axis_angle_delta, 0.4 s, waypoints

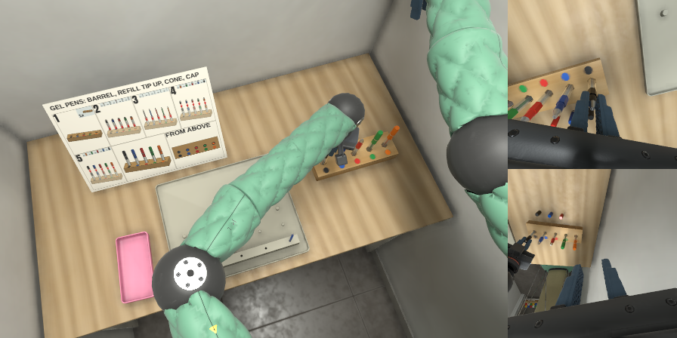R 993 -384 411, -30 -8 -95, 28 -96 -1, 30. L 854 -134 122, 0 0 -100, 57 82 0, 11. Base. Camera 534 220 1068, 34 -14 -93, -38 -92 0

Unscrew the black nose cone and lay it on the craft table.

right position: 0.0 -0.1 0.2; rotation: -0.29 -0.96 -0.01 0.1
left position: 0.0 0.0 0.1; rotation: -0.01 -0.02 1.00 19.7; gripper: 0.0
base: 0.0 0.0 0.0
